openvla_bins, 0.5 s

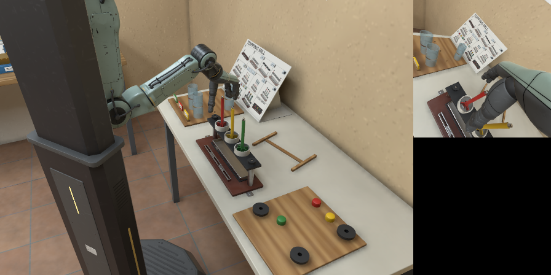R 62 -141 1340, 2 82 58, 66 -45 60, 115, tips 19 -13 148, 31 125 149, 8 126 150, -13 48 79. Base. Camera 898, -2 -82 -58

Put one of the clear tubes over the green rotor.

134 87 147 128 128 128 211 128 141 129 128 119 128 128 118 128 128 128 128 128 128 128
